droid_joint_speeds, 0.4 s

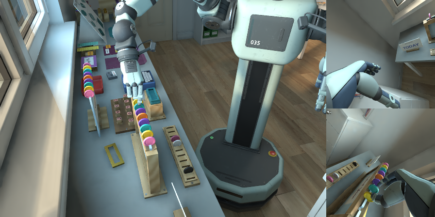R joints 140 14 -29 87 -49 -21 -35, 564 -319 959, 5 3 -100, 81 58 6, 11, tips 13 24 103, 13 58 106, 5 37 62, -8 34 55. L joints 152 20 45 98 52 -18 -15, 543 138 1073, 0 0 -100, -100 0 0, 81, tips 13 10 103, 18 -89 104, 3 -89 105, -11 -90 102. Torso joints 646. Base. Camera 1090 1 1395, -72 -33 -62, -39 92 -3

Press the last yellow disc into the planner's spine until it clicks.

[0.09, -0.04, -0.01, 0.04, 0.00, -0.04, 0.03, 0.79, -0.002, -0.007, 0.003, 0.000, 0.000, 0.000, 0.000, 0.000, 0.000, 0.000, 0.000, 0.000, 0.01, 0.01, 0.00, 0.01, 0.00, 0.00, 0.00, 0.00, 0.000, 0.000, 0.000, 0.000, 0.000, 0.000, 0.000, 0.000, 0.000, 0.000, 0.000, 0.000, 0.000, 0.000, 0.000, 0.000]
